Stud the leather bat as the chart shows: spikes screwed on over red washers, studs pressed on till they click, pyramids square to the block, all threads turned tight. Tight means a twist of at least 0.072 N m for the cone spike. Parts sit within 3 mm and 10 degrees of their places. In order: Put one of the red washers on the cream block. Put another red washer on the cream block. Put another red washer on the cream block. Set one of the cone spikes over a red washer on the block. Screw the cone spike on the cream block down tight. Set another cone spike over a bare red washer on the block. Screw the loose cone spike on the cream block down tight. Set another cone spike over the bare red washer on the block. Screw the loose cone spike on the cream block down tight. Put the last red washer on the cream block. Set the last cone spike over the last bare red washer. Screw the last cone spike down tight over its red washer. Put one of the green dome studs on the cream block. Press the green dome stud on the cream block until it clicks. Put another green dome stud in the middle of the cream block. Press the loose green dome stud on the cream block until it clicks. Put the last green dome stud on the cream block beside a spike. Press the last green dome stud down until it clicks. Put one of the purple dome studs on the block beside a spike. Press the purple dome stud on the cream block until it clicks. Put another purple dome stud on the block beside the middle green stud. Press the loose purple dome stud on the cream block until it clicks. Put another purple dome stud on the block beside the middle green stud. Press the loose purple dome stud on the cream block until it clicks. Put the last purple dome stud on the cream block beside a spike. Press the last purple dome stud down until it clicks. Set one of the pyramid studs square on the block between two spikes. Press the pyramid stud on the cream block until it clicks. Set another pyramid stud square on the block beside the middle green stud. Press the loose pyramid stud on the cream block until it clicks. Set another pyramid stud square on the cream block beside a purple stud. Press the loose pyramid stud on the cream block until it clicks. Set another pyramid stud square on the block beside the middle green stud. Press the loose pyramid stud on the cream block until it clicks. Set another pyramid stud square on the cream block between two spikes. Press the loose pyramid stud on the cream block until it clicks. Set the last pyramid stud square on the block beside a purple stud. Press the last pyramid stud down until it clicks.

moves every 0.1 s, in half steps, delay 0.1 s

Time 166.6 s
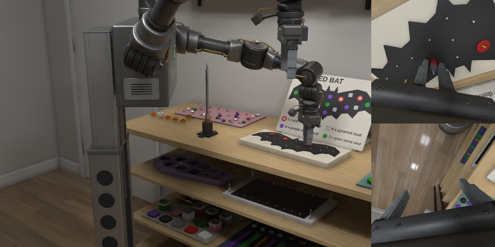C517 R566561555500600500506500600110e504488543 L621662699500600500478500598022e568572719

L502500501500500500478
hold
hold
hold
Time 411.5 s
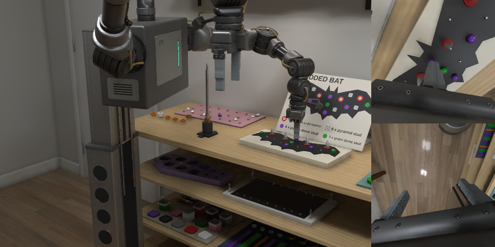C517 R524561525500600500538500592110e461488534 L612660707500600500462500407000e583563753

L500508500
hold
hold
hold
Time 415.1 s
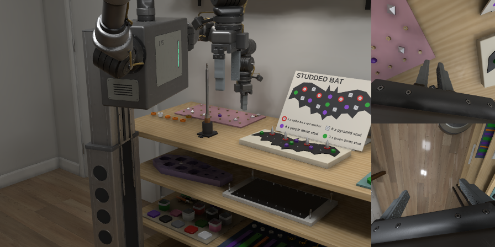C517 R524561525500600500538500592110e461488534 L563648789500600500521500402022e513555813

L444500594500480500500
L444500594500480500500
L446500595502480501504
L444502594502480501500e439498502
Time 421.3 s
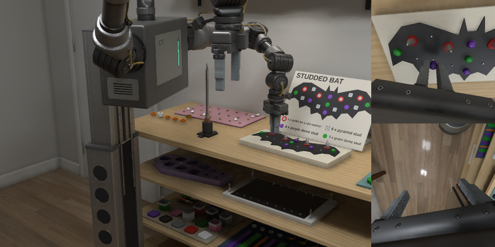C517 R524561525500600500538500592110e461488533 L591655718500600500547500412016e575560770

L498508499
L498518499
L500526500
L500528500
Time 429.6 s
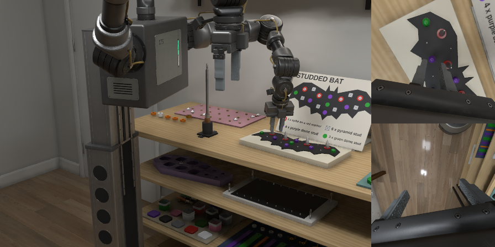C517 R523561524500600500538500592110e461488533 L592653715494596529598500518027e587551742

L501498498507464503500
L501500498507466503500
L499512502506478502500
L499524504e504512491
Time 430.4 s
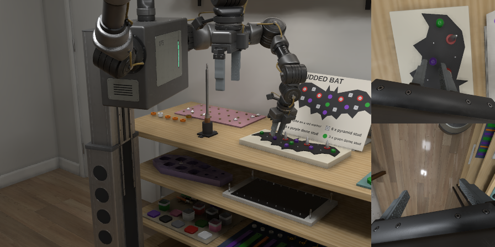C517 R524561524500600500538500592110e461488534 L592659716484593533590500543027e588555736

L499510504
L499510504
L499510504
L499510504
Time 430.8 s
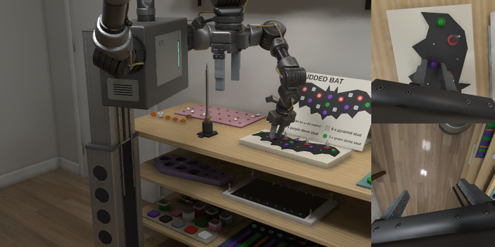C517 R524561524500600500538500592110e461488534 L592662717484593532590500543027e588556737

hold
hold
L500498500500500500473
hold
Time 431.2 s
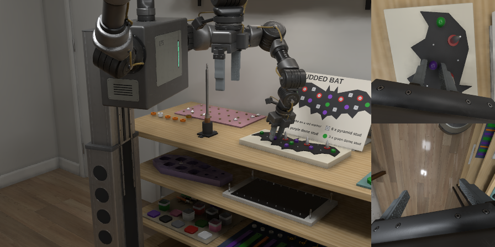C517 R524561525500600500538500592110e461488534 L591662717484593533590500543027e588557737

hold
hold
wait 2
L500492500
L500482500498500499500
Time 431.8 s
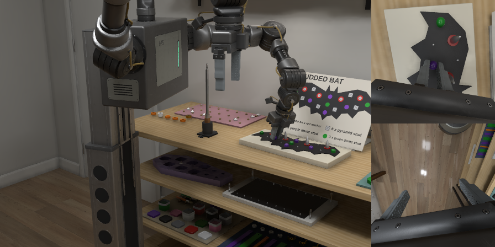C517 R524561524500600500538500592110e461488534 L591662717484593533590500543016e588556737

L500480500487500495500
L499482502477500489500
L499484502471500486500
L497486501469500486500
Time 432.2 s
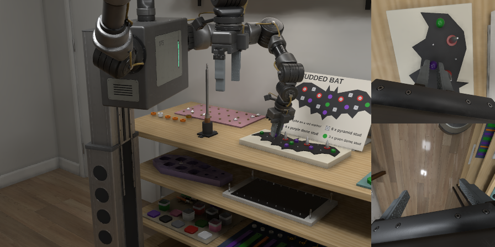C517 R524561524500600500538500592110e461488534 L591658717490597522590500543016e585553750

L500486500469500486500e460508596
L501486498471500486500
L500490500482498491500
L500496500
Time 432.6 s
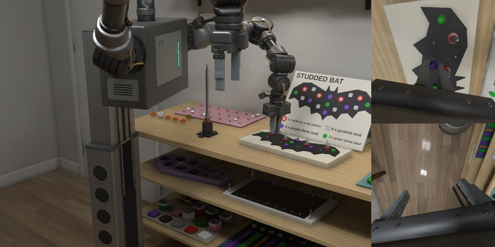C517 R523561525500600500538500592110e461488534 L591655717500600500590500544016e577554767

hold
hold
hold
L499500504
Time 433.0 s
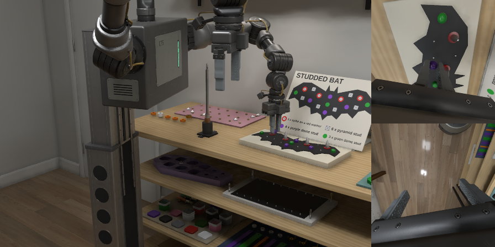C517 R524561524500600500538500592110e461488534 L591655717500600500590500544016e577554767

L497500507
hold
hold
hold
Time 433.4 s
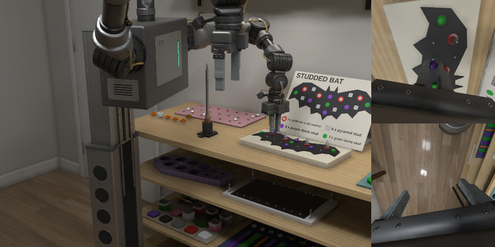C517 R524561525500600500538500592110e461488534 L591655718500600500590500544016e577554768

L500508500
L499518502
L499528502
L499530502
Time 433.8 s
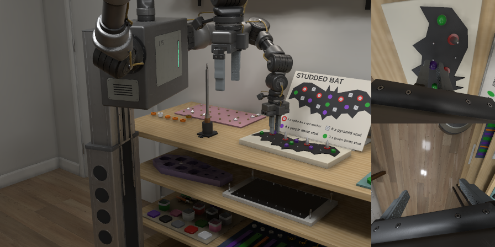C517 R523561524500600500538500592110e461488534 L591658718500600500590500544016e577556767

L500524500
L498516499
L498510499
L500508500
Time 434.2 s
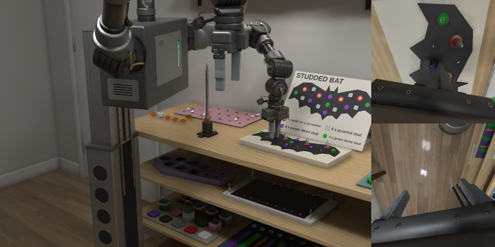C517 R524561524500600500538500592110e461488534 L591662718500600500590500544016e577558766

L500506500
hold
hold
L499504502500500500510
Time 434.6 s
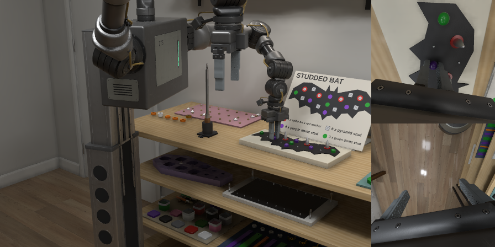C517 R523561524500600500538500592110e461488534 L591663718500600500590500544016e577559766

L499504502500500500508
hold
hold
L501498498
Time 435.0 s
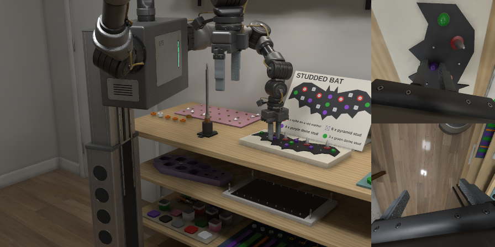C517 R524561525500600500538500592110e461488534 L591663718500600500590500544024e577559766

L501488498
L501480498
L502480501
L506486502
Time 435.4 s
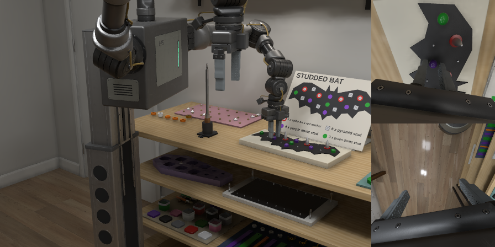C517 R524561524500600500538500592110e461488534 L591660718500600500590500544024e577557767

hold
hold
hold
L499500502500500500476
hold
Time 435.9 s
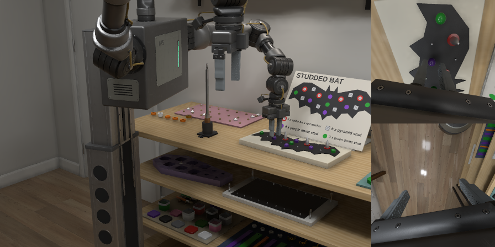C517 R524561524500600500538500592110e461488534 L592660719500600500590500544019e577557767

hold
hold
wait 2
L500502500
L500506500
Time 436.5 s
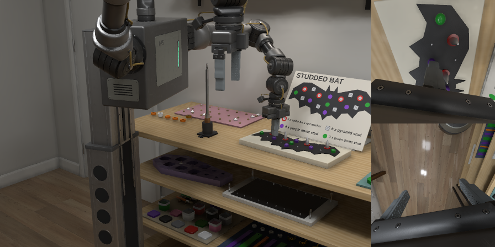C517 R524561524500600500538500592110e461488534 L592660719500600500590500544000e577557767

L500508500
hold
hold
hold
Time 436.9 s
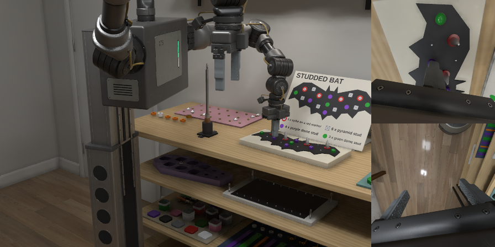C517 R523561524500600500538500592110e461488534 L592660719500600500590500544000e577557767

L500508500
L500512500
L500516500
L500518500
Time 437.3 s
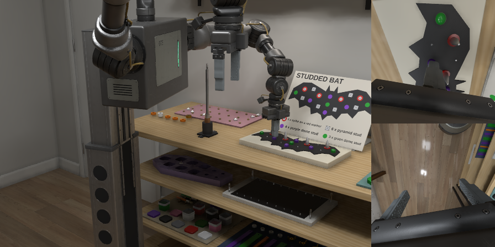C517 R523561524500600500538500592110e461488534 L592660718500600500590500544000e577558767

L500518500
L500516500
L500510500
L500504500499500502500
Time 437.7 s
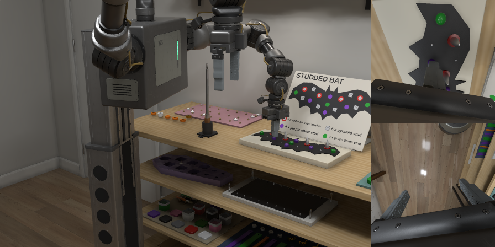C517 R523561524500600500538500592110e461488534 L592661719501600500590499544000e577558767

hold
hold
hold
hold
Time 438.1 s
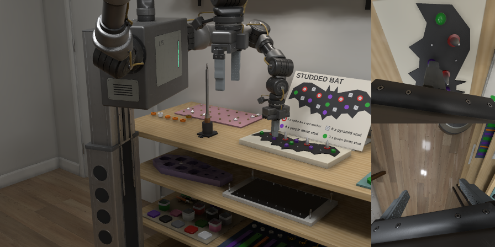C517 R523561525500600500538500592110e461488534 L592661719500600500590500544000e577558767

L500488500
L499472502e498478506
L499450514500494500500
L495440535500488500510
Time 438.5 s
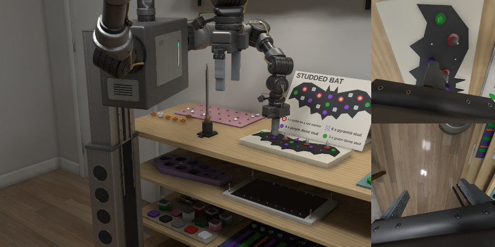C517 R524561524500600500538500592110e461488534 L592657719500600500590500544000e576554769

L492452564500476500507
L490474591500466500509
L491492606500462500500
L490500608500462500507
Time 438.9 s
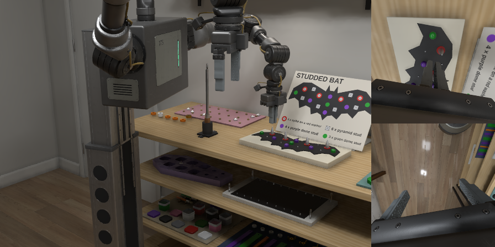C517 R523561524500600500538500592110e461488533 L590648737500600500577500563008e564552784

L489502605500462500500
L489500605502460501503
L489500603502460501500
L489500603500462500503
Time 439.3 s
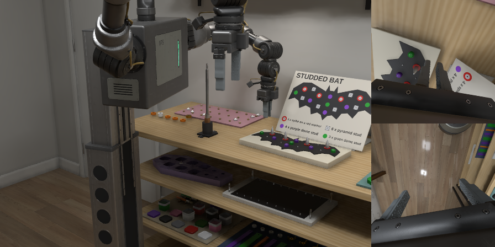C517 R523561524500600500538500592110e461488533 L588648759500600500556500583014e549555798

L489500605500462500500
L488500607500460500503
L489500605502462501500
L489500605502462501503
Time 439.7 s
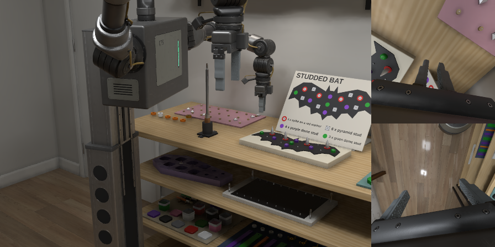C517 R524561525500600500538500592110e461488534 L586648779500600499534501594020e535557805

L489500603503462499500
L489502603503460499503
L489502605500460500500
L490506601500462500500
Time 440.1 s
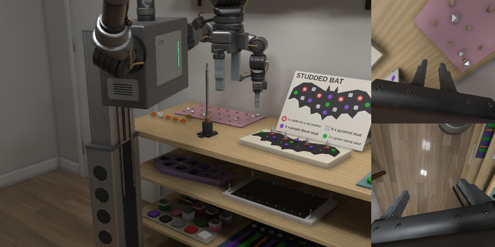C517 R523561524500600500538500592110e461488534 L583648801500600500505500600026e527558809

L490524584503470499500
L496542561503478499500
L498544533502488501500
L499534513500496500503
